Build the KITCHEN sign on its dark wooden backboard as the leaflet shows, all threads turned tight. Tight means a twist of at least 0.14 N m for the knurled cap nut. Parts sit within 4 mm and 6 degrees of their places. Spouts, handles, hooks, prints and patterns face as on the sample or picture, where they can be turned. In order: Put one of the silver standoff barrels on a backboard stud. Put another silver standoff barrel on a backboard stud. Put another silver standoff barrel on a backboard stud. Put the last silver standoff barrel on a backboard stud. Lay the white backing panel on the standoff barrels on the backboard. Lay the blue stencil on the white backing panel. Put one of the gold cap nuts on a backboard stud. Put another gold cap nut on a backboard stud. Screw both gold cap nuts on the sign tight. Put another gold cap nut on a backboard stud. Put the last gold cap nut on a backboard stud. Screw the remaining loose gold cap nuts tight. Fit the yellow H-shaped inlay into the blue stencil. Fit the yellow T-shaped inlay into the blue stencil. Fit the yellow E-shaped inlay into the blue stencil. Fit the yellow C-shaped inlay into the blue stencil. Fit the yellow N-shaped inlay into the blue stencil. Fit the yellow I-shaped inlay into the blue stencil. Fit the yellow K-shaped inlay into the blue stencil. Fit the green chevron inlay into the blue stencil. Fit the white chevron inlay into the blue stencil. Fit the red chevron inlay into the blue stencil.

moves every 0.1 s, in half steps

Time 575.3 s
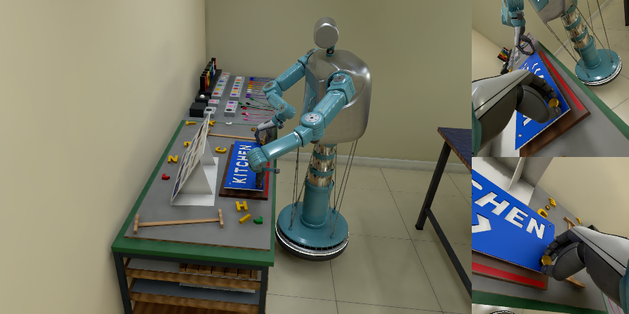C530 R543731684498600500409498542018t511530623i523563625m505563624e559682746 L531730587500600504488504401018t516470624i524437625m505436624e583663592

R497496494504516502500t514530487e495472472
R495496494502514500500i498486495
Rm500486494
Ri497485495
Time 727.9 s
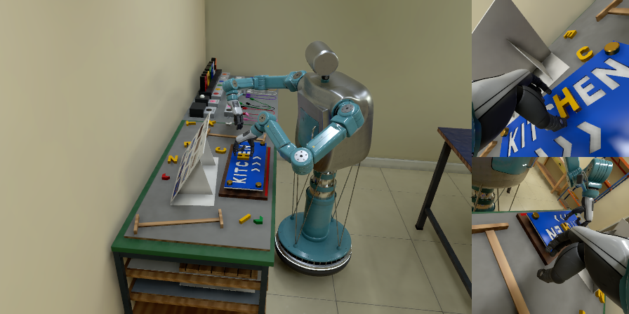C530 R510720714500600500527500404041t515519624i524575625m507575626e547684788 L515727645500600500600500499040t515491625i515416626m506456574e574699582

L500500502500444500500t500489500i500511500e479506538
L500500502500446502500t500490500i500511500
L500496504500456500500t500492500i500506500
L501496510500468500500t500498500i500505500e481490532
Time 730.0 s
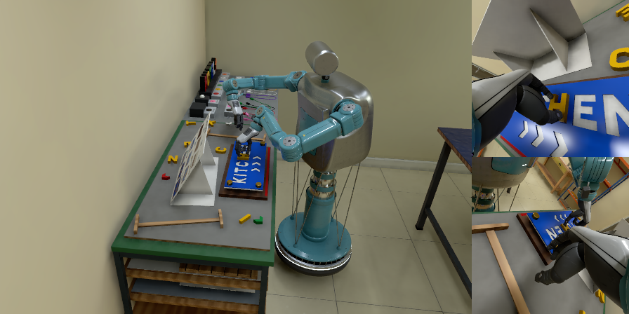C530 R510720714500600500527500404051t515508626i521589627m505557612e547684788 L516728650499600501584500554019t514477624i515430625m506456575e563691595

Rt501476497i494521496m501480457
Rm501492472
Rt500494498i497504498 Li501500500
Rm500500496
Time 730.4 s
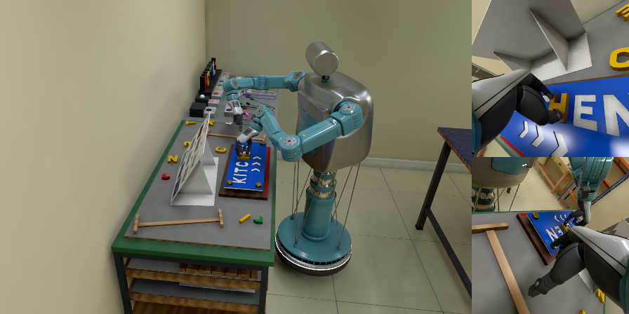C530 R510720714500600500527500404069t515488623i516602625m506544576e547684788 L516728650499600501584500554019t514477624i515430625m506456575e563691595

Lt503499500
hold
Lt501498500
Ri500504499 Lt501494499i500505499m500500498
Lt501490498i501509498m500500497
R496502502500502500500t500508502i500497501 L500512500t501489498i501510498
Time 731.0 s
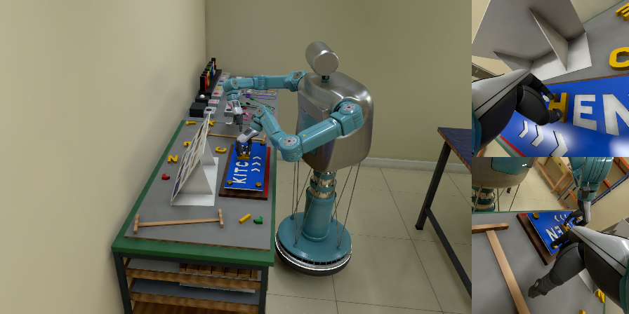C530 R510720714500600500527500404071t515488623i515605624m506544575e547684788 L516728650500600501584500554013t515474623i516435624m506456572e563691595

R481504514500512500500t500510501i500489501 L496490502498506498500t501498500i500499500e492476497
R464506527500524500500t500509501i500489501 L489470509498512500500t500515502i499482503m500500501e483444494
R455508536500532500500t500506500i500496500 L475464528500522502500t500527502i499472502m500500502e478436504
R452508541500536500500i499500500 L464474546500530500500t500524501i500477501e482456520
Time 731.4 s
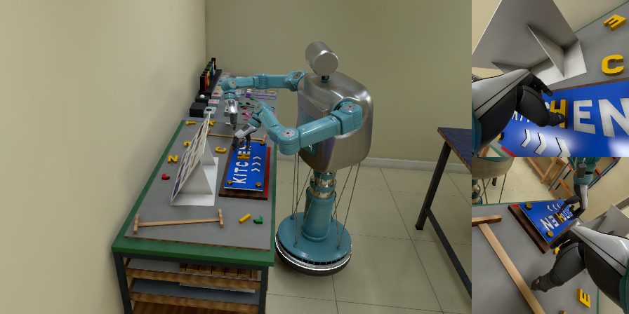C530 R503722720500600500510500400055t515499624i515594626m506544575e548683790 L512723654500600500590500544038t515489625i515416626m506456573e561682595

R448510541500538500500t500506501i500496501m500500499 L457488554500534500500i500488499m500500502e485476530
R446510541500540500500t500503500i500498500 L455496556500536500500m500500501
R446510543500540500500t500504500i500498500 L455500556500536500500
R446510543500538500500t500509500i500493500m500500498 L455502556502536500500
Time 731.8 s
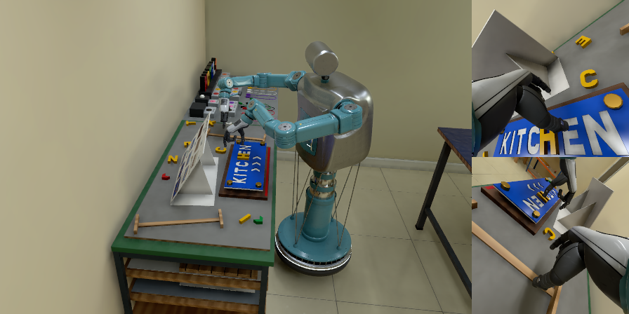C530 R491724729500600500481500402049t516504624i515592626m506544574e551682792 L503722665501600499598500520051t515498625i515409625m506456574e558678602

R446510543500538502500t499500500i500501500m500500501 L455504554502536502500
R446510543500538502500t500497500i500501500m500500501 L455506554500536502500
R448510543500538500500 L455508554500536502500
R448510541500538500500 L455512554502534500500
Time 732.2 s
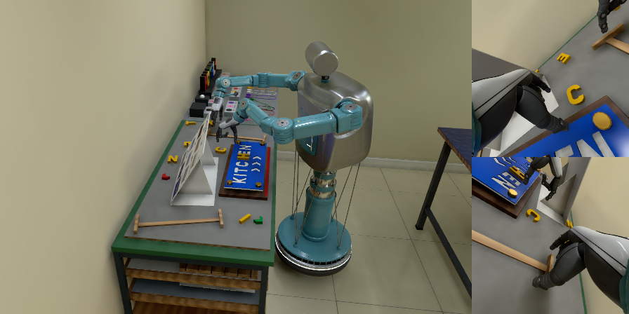C530 R480726738500600500455500411050t515503625i515591626m506544574e551681793 L493724677500600500600500494051t515498625i515408625m506456574e556678611

R446510541502540502500 L460524550502534500500
R446510541502540502500 L466534541502534502500
R448510541500538500500 L477540528500528502500
R448508541500538500500 L487540515500522502500e503512514
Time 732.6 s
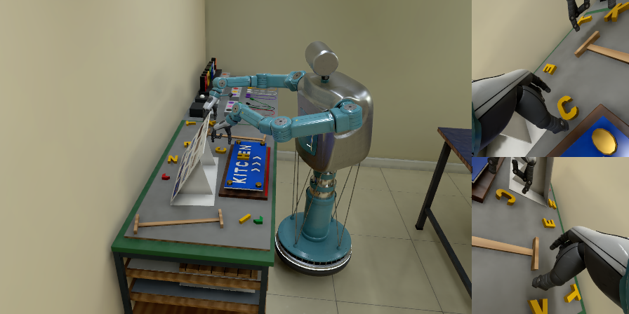C530 R469728746501600500432500427050t516502625i515591626m506544574e550682791 L487731684500600500596500473051t515498625i515408625m506456574e556680620

R446508543500538502500 L497526506
R448510543500538502500 L500510500502504500500
R448510543500538500500
R446510543502538500500 L500500500500500500500
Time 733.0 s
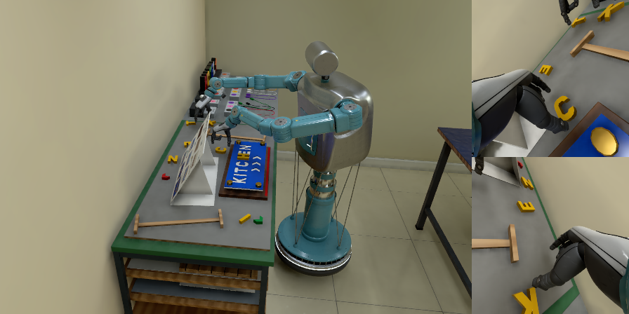C530 R457730756501600500414500448050t516502625i515591626m506544574e546683788 L487733685500600500595500469051t515498625i515408625m506456574e556681620

R446510541502540502500
R448510541502540502500 L500500500
R448510541500538502500
R450510541500536500500
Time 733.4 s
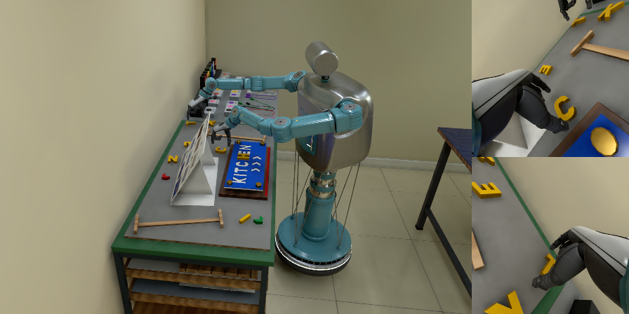C530 R446732764500600500403500474050t516502625i515591626m506544574e541684782 L487733685500600500595500469051t515498625i515408625m506456574e556681620

R455508534502532500500
R462506528502526502500
R477504516502516502500
hold
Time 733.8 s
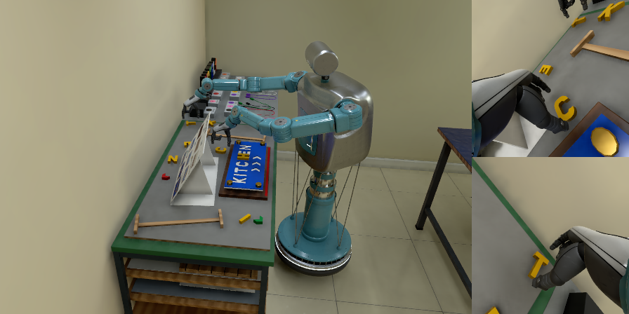C530 R440733769500600500400500490050t516502625i515591626m506544574e535683775 L487733685500600500595500469051t515498625i515408625m506456574e556681620

hold
hold
R502520502t500504500i500498500
R502540502498498500500
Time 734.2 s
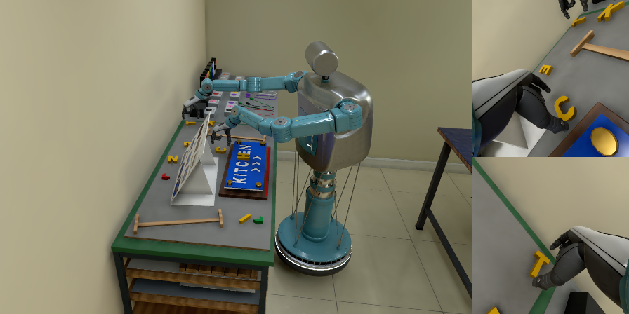C530 R440735769500600501401500490048t516504625i515590626m506544574e535684775 L487733685500600500595500469051t515498625i515408625m506456574e556681620

R502546502t500504500
R500536500t500504500i500498500
R500520500t500504500
Ri500498500
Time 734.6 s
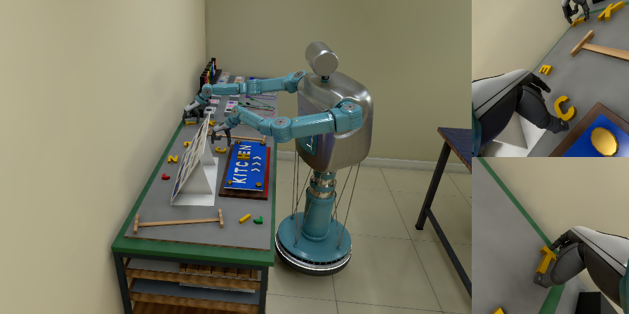C530 R440742769500600500401500489042t516509625i515588626m506544574e535687773 L487733685500600500595500469051t515498625i515408625m506456574e556681620

R500500500t500503500i500498500
R500500500t500503500
Rt500503500i500498500
Rt500503500i500498500
Rt500503500
Rt500503500i500498500
Rt500503500i500497500
Rt500498500i500502500
Rt500504500i500497500m500500499
Rt500510499i500490500m500500497
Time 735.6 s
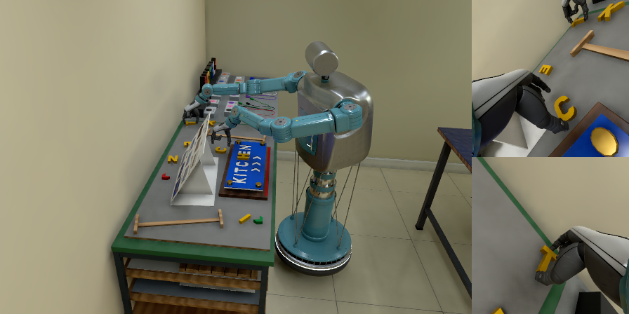C530 R440742769500600500401500489035t515514625i515585626m506544574e535687773 L487733685500600500595500469051t515498625i515408625m506456574e556681620

Rt501516498i501485499
Rm500500497
Rt501516497i502485498m500500497
Ri501484498m500500497
Rm500500497
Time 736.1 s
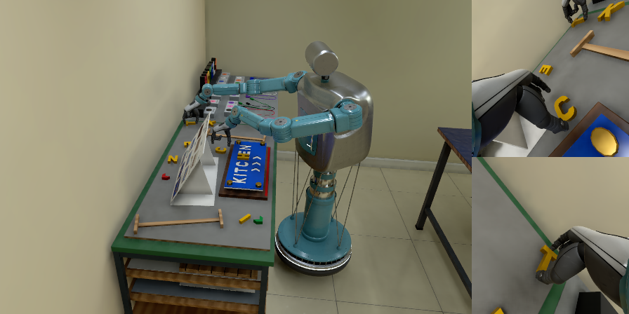C530 R440742769500600500401500489033t515516624i516583626m506544569e535687773 L487733685500600500595500469051t515498625i515408625m506456574e556681620

Rm500500497
hold
Rm500500497
R500496498 L502496498500502500500
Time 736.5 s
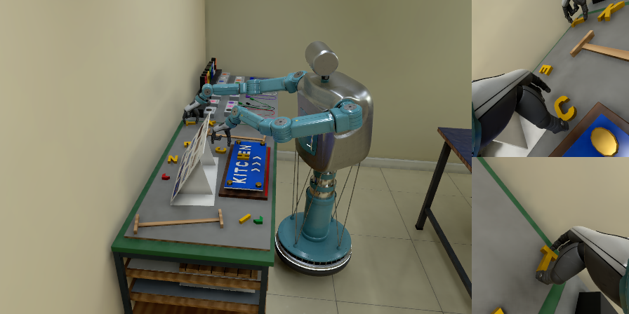C530 R440742769500600500401500489033t515516624i515583626m506544565e535687773 L487733685500600500595500469051t515498625i515408625m506456574e556681620

R507476485m501500497 L511474491500508500500
R517458466500502500500e517484535 L522450478500514500500e495472450
R530458439500504500500 L543442462500524500500e501468420
R542472416500504500500m500501499 L559446446500534498500e509474401
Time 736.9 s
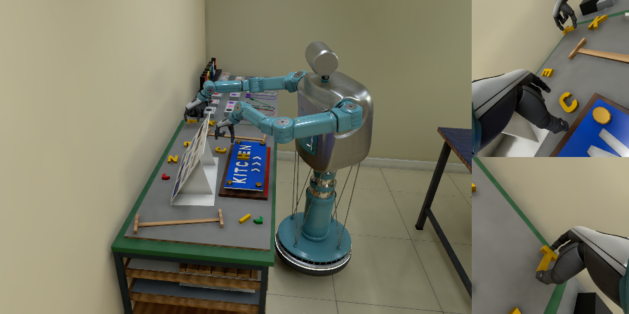C530 R444734760500600500400500491033t515516624i515583626m507544563e538685778 L493723679499600500590501457051t515498625i515408625m506456574e556677610

R547484403500504500500 L568452437500538498500e518482396
R547488401500504498500 L570454435500538498500e527484399
R547486403500504498500 L570454437500538498500e531484407
R549488401 L570454437500538498500e536484414
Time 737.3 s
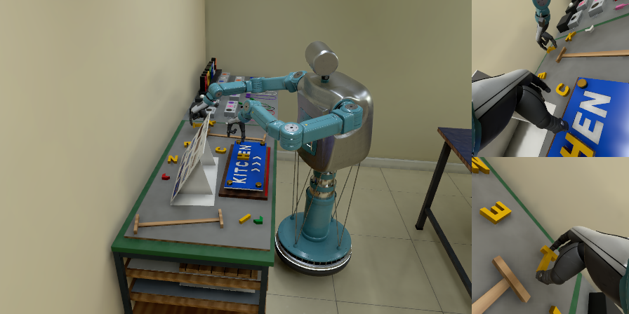C530 R455732740500600501400500494034t515516624i515583626m507545563e541686781 L508714666499600500575500434051t515498625i515408625m506456574e561673589

R547488401498504500500 L570454437500540498500e541484420
R547488403498504500500 L570454437500540498500e543484426
R547490403500504498500 L570456437500538498500e546486431
R547488403500504498500 L570456437500538498500e548486435
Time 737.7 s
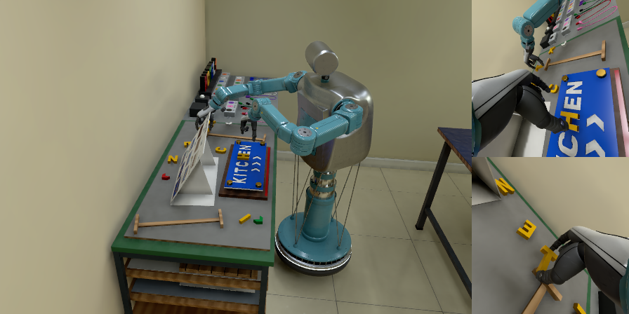C530 R465729720500600500400500497034t515516624i515583626m507545563e538688776 L523704653499600500554500416051t515498625i515408625m506456574e570670573

R547488401500504500500 L570454437500540498500
R547488403500504500500 L570454437500540498500
R547488403500504500500 L568454435500538498500
R547488403500504500500 L570456435500538498500
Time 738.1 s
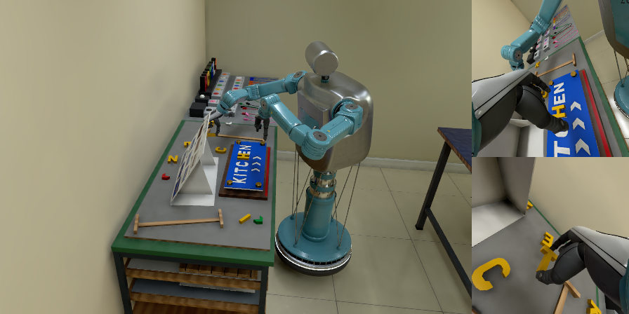C530 R475727699500600500400500500034t515516624i515583626m507545563e533692766 L537695640499600500529500404051t515498625i515408625m506456574e581668562

R547488401500504498500 L570454437500540498500
R547488401500504498500 L570454437500540498500
R547488403e480504419 L568454435500538498500
R547490403500504500500e484500415 L570454435500538498500
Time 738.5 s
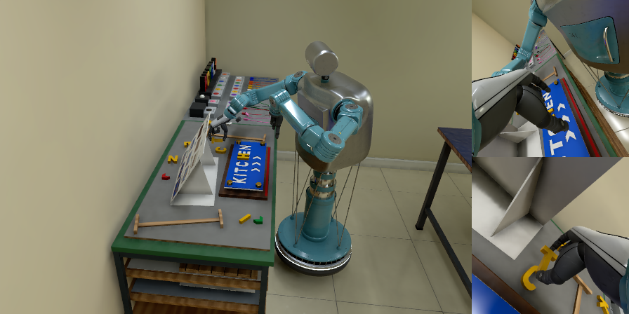C530 R485724679500600500400500502034t515516624i515583626m507545563e528694749 L552685626499600500502500400051t515498625i515408625m506456574e591666554

R547488403500504500500e488500411 L570454437500540498500
R547488403500504500500e493500406 L570456437500540498500
R547488403500504500500e499496404 L568456437500538498500e544478480
R547488403e499482406 L565456440500536498500e545476482
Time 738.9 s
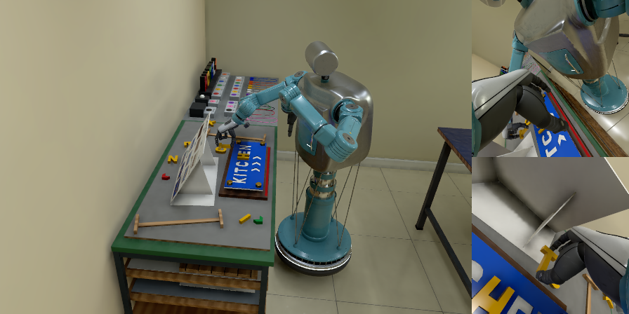C530 R493722661500600500400500506034t515516624i515583626m507545563e527694730 L565677615499600500478500402051t515498625i515408625m506456574e601663549

R549488403500504500500e498460412 L557460446500532498500
R547488403e498444412 L546468458500526498500
R547488403500504500500e506436411 L528482475500516498500
R547490403498504500500e514436412
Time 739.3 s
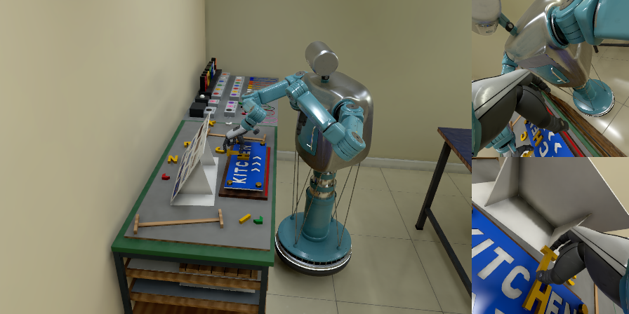C530 R505719638500600501400500509034t515516624i515583626m507545562e527683711 L575671606500600500460500408051t515498625i515408625m506456574e607660547

R547496405498504500500e526438409
R544508412e532446415 L500500500500500500500
R532528435500502500500e532470435
R519542462e524500460
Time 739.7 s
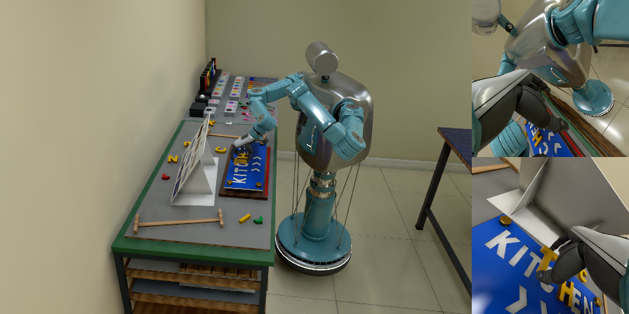C530 R513723622500600501401500511034t515516624i515583626m507545563e533673693 L575671606500600500460500408051t515498625i515408625m506456574e607660547

R506532483498502500500
hold
hold
Rt500515498
hold
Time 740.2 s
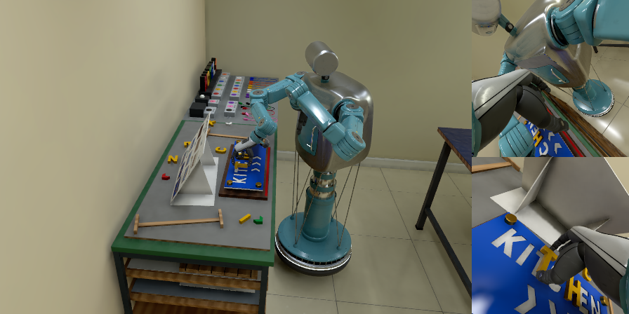C530 R513726621500600500401500512034t515516624i515583626m507545562e535674691 L575670606500600500460500408051t515498625i515408625m506456574e607660547

R500506500
R500516500
R500522502
R500518502
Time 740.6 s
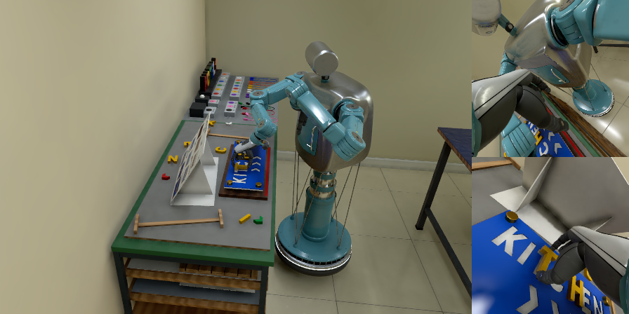C530 R513729621500600500401500512034t515515624i515583625m507545563e535676691 L575671606500600500460500408051t515498625i515408625m506456574e607660547

R500512500
hold
R500504500
R500502500
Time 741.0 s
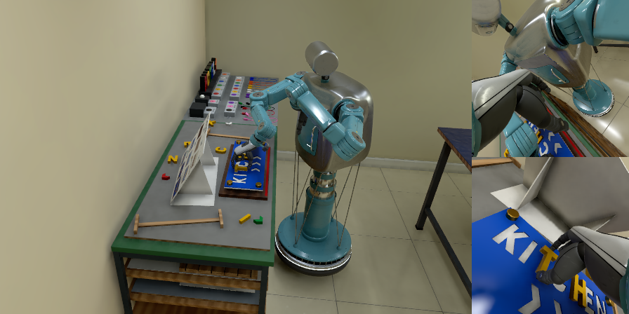C530 R513730621500600500401500512034t515515624i515583625m507545562e535677691 L575671606500600500460500408051t515498625i515408625m506456574e607660547

hold
hold
R502502500500504498500
R504500500500508500500
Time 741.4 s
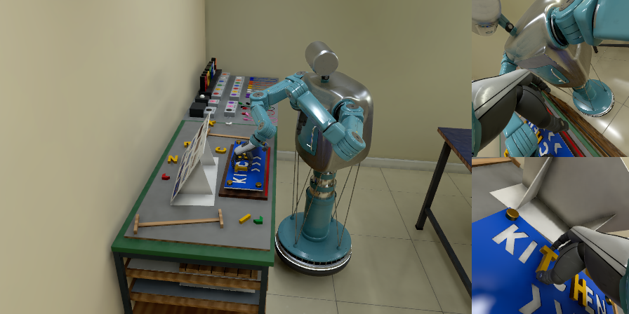C530 R513730621500600500401500513034t515516624i515583625m507545562e536677691 L575671606500600500460500408051t515498625i515408625m506456574e607660547

R502500498
R500502496
R502502496
hold
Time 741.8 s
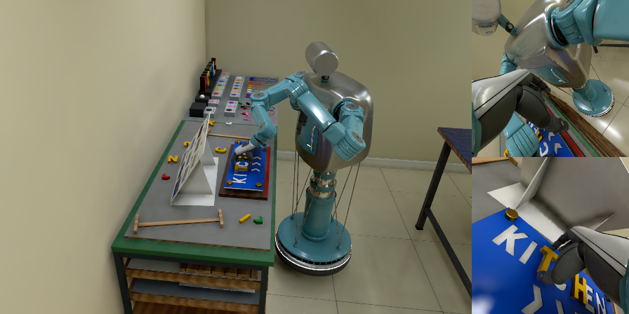C530 R513730620500600500401500515034t514516624i515583625m507545562e537677690 L575670606500600500460500408051t515498625i515408625m506456574e607660547

R502502500500498498500
R500502502
R500502502500498500500
hold
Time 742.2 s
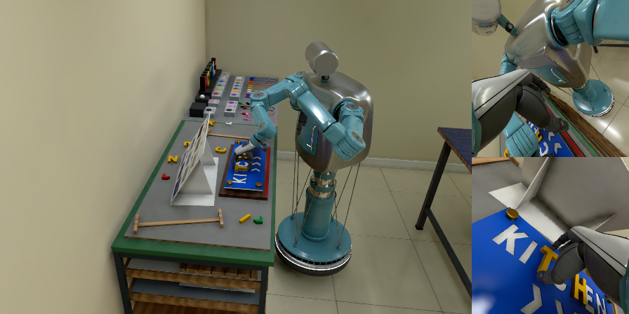C530 R513730621500600500401500514034t514516624i515584625m507545562e536677690 L575671606500600500460500408051t515498625i515408625m506456574e607660547

hold
Rt501511498i501488499
R500504500500498500500t500504500i500496500
R500502500t500499500i500501500
R500500500500500500500t500498500i500501500
R498498500500502500500t500498500i500501500
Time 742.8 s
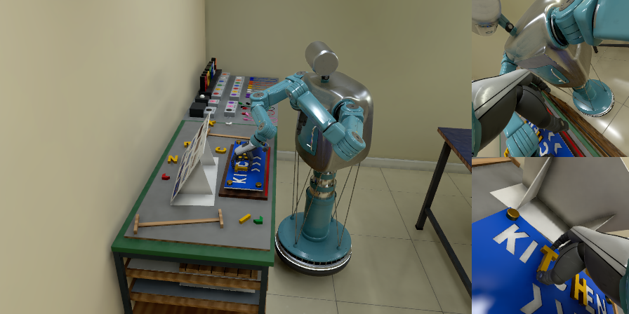C530 R513730621500600500401500513036t514515624i515586625m507545562e536677691 L575671606500600500460500408051t515498625i515408625m506456574e607660547

R500494500t500497500i500502500
R500484500t500494500i500504500m500500502
R500476500t500494500m500499506
R498480500t501495500i501501500m500498507
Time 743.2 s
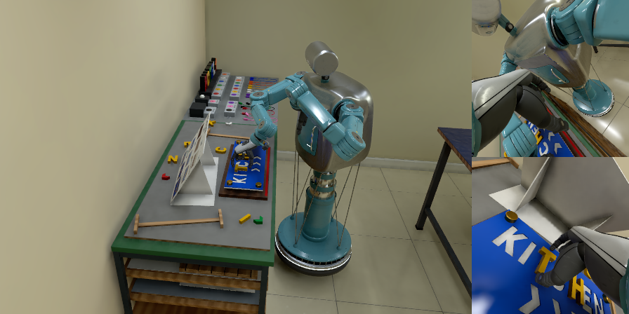C530 R513728620500600500401500514041t514510624i515589625m507545564e536676691 L575671606500600500460500408051t515498625i515408625m506456574e607660547

Ri501498500m500499507
Ri500497500m499500506
hold
hold
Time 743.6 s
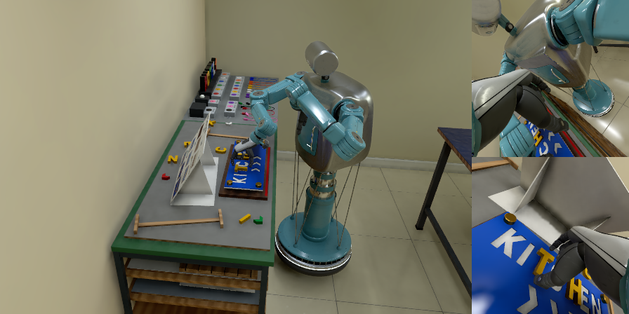C530 R513726621500600500401500514044t515507624i515587625m506543573e536675691 L575671606500600500460500408051t515498625i515408625m506456574e607660547

R500498500t500506500i500495500m500500501
Rt500511500i500489500
R500496502t500512500i500488500
R498496502t500510500i500488500
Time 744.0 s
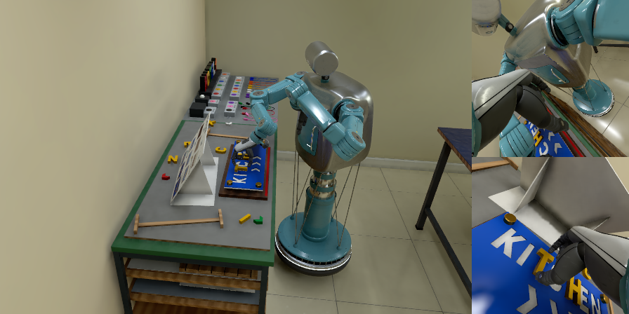C530 R513726621500600500401500514030t515516624i515578625m506543574e536675691 L575671606500600500460500408051t515498625i515408625m506456574e607660547

R498498502500498500500t500509500i500490500
Rt500508500i500495500
R498500500t500502500i500496500
Rt500503500
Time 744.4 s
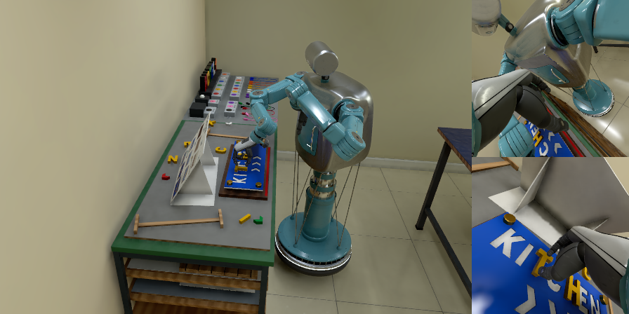C530 R513726621500600500401500513017t515525624i515569626m506543574e535675691 L575671606500600500460500408051t515498625i515408625m506456574e607660547

R498502500t500502499i500495499
Rt500501500i500499500
R500504502t500503499i500496499
R500504502500498500500t500507498i501492498m500500498
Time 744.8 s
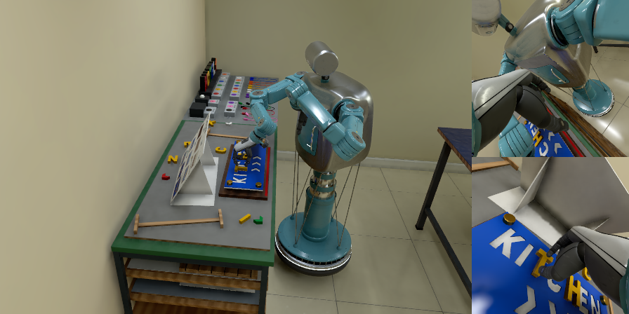C530 R513726621500600500401500513014t515526624i515566625m506543574e535675691 L575671606500600500460500408051t515498625i515408625m506456574e607660547

R498508500t500501500i500499500m500500501
R498512500t500498501i500504501m500500501
R500514500
R502512500
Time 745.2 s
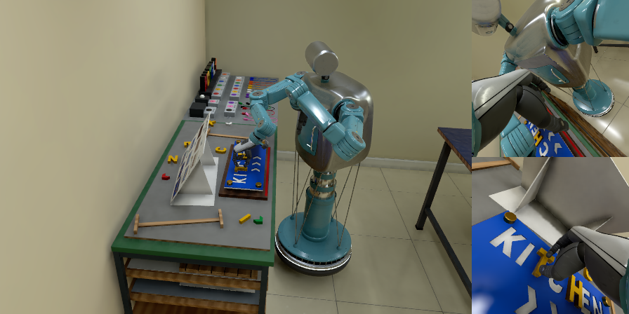C530 R512727621500600500401500512011t515528624i516565625m506543574e535676692 L575670606500600500460500408051t515498625i515408625m506456574e607660547

R500516500i499503501
R500518500t500496501
R500518502i499503500
hold
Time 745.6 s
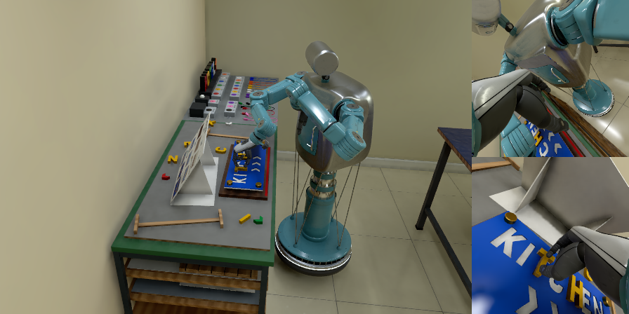C530 R513728621500600500401500512011t515529624i515566625m506543574e535676691 L575670606500600500460500408051t515498625i515408625m506456574e607660547

Rt500495501i499504500
Ri499504501
Rt500496501i499504501
R499500508t500489501i499512501
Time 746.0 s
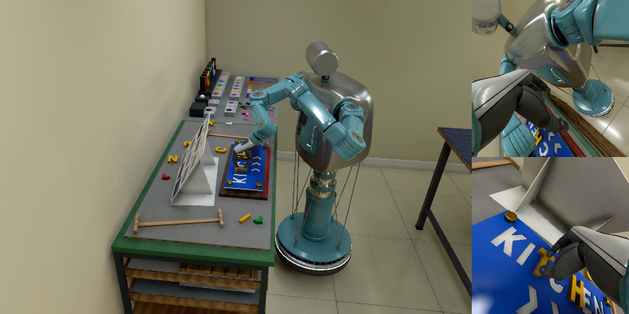C530 R513728621500600500401500512012t515528624i515566625m506543574e535677692 L575671606500600500460500408051t515498625i515408625m506456574e607660547

R496476520t500481501i499519501e484480520
R490462543500498500500t500476499i500525499 L498500500
R487464574500494500500t500483499i500517499
R485480596502492498500i501508499
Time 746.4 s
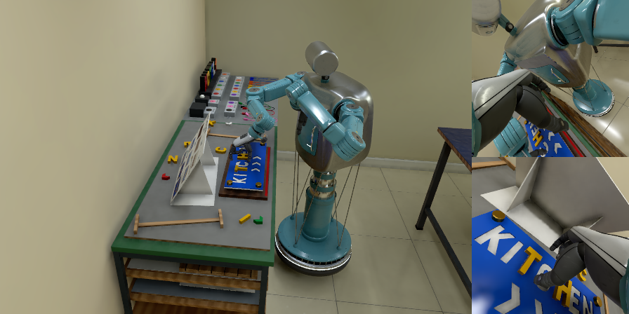C530 R511723630500600500400500510047t515505624i515591625m506543574e529673701 L575671606500600500460500408051t515498625i515408625m506456574e607660547

R484492604502492498500t500497500i501501500
R484498606500494500500e468498605
R484500606500494500500e476494609
R482500604502494500500e484494610
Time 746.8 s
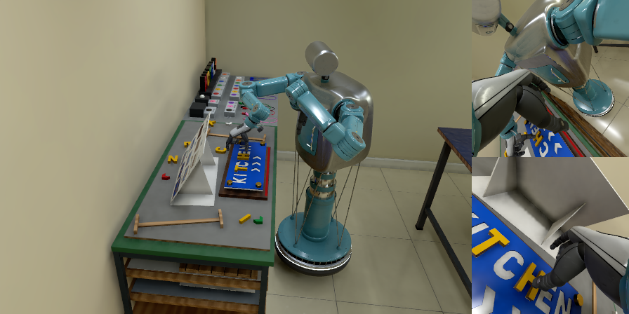C530 R508721652500600499400500505051t515502624i515592625m506543574e522673724 L575671606500600500460500408051t515498625i515408625m506456574e607660547

R477502603502492498500e494496609
R467504597502492498500e502496608
R457506594500494500500e510496604
R444510588500494500500e515496595
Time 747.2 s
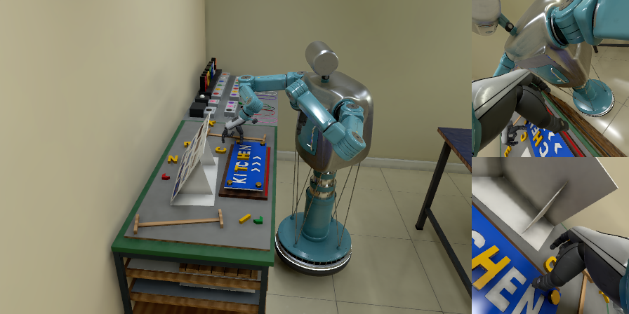C530 R501722673500600500400500499051t515502624i516592625m506543574e522672746 L575671606500600500460500408051t515498625i515408625m506456574e607660547

R433512579500494500500
R422512570502494500500
R415514558500492500500
R408516547500492500500
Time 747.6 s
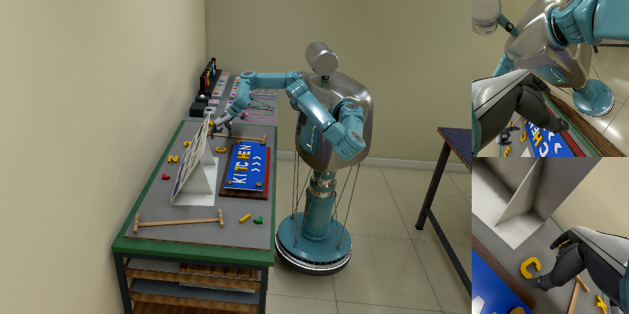C530 R485725687501600500400501494051t515502624i516592625m506543574e526672761 L575671606500600500460500408051t515498625i515408625m506456574e607660547

R403518539500494500500
R403520535500494500500e500500498
R403520533500492502500e495500488
R404518531500492502500e492504481
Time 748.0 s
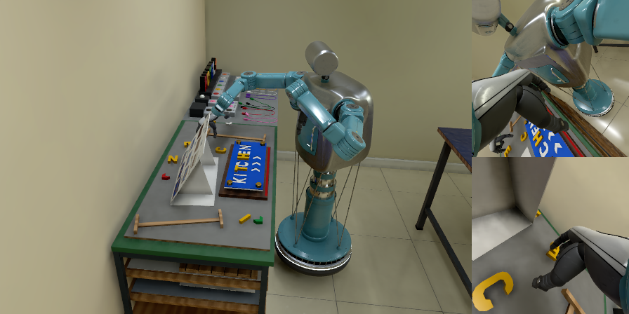C530 R465729695501600500401501489051t515502624i516592625m506543574e526672761 L575671606500600500460500408051t515498625i515408625m506456574e607660547

R404518529500494502500e491508473
R414516526498494502500e489510465
R428514523e491508465
R451510515500498500500
